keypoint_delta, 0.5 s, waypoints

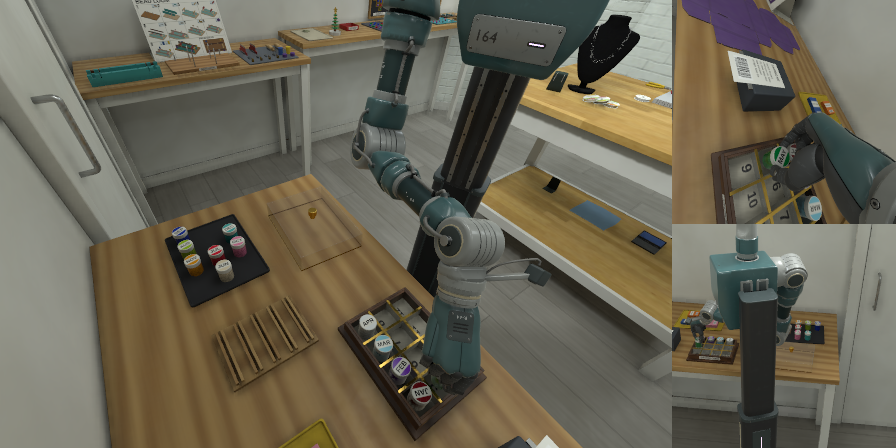R 197 514 200, 1 100 1, -18 1 -98, 16, tips 15 25 124, 16 67 125, 6 45 63, -10 43 56, -22 42 51. Base. Camera 586, 2 69 72, 100 -4 0

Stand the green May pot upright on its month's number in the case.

R500520500497500485502499515t501508498i501492498m500500500r500499500l501499501 B500500500
